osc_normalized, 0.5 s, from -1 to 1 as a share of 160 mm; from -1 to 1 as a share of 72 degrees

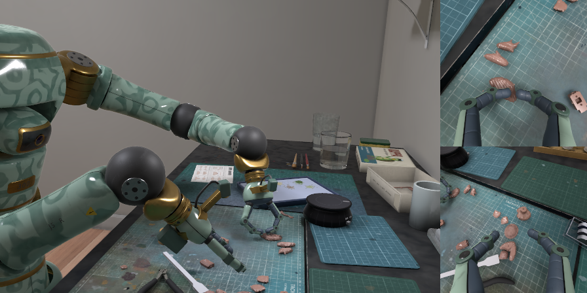R 554 -62 811, 50 50 -70, 71 -71 0, 33, tips 0 -22 96, 0 22 97. L 528 140 749, 36 -35 -87, -70 -72 0, 4, tips 0 8 85, 0 -8 85. Camera 746 -514 1081, -42 88 -24, 90 43 2

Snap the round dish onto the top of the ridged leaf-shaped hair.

[0.000, 0.000, 0.000, 0.000, 0.000, 0.000, 0.20, 0.000, 0.000, 0.000, 0.000, 0.000, 0.000, 0.001, -0.003, 0.045, 0.000, 0.000, 0.000, 0.56, 0.000, 0.045, -0.004, 0.000, -0.032, -0.008]
